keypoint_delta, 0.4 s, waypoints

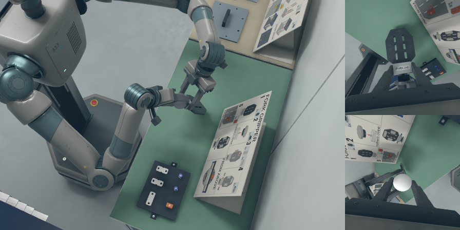R 15 1207 635, 52 78 35, -84 55 3, 61. L 46 1244 656, -34 91 -23, 56 0 -83, 60. Base. Camera 1415, -1 90 43, 100 1 0

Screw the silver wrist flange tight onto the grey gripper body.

R500501501514491501488509499 L501500501496500509507499491 B500500500
